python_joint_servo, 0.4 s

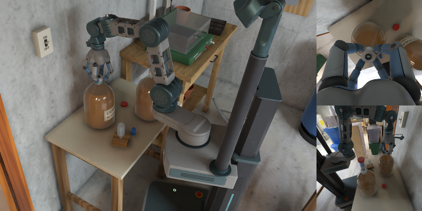R joints 27 -7 11 99 0 70 160, 551 -205 288, 0 0 -100, -100 1 0, 44, tips 0 -34 157, 31 0 157, 0 28 157, -31 0 157. Torso joints 553. Base. Camera 162 996 1149, 5 -77 -63, -99 -14 9
arm.servo_j([0.475, -0.114, 0.194, 1.729, 0.000, 1.219, 2.786])
arm.gripper.move(0.044)
arm.move_thumb(0.000, -0.034, 0.157)
arm.move_index(0.031, 0.000, 0.157)
arm.move_middle(0.000, 0.028, 0.157)
arm.move_ring(-0.031, 0.000, 0.157)
torso.move(0.553)
base.move(0.000, 0.000, 0.000)

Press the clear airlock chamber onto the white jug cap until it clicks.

arm.servo_j([0.473, -0.113, 0.192, 1.723, 0.000, 1.229, 2.789])
arm.gripper.move(0.061)
arm.move_thumb(0.000, -0.040, 0.157)
arm.move_index(0.041, 0.000, 0.157)
arm.move_middle(0.000, 0.040, 0.158)
arm.move_ring(-0.041, 0.000, 0.157)
